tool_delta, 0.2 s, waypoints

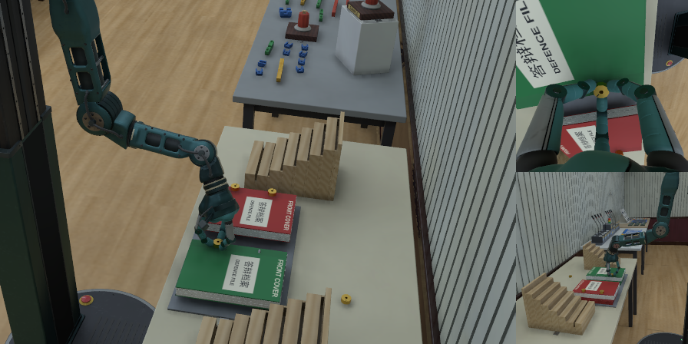R -40 1083 1242, 0 100 0, -63 0 78, 21, tips 0 -20 152, 15 9 151, -16 9 151. Base. Camera 1900, 3 57 82, 100 -6 0

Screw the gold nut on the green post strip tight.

R499500500500500556483t500517492i480489488m520488488 B500500500
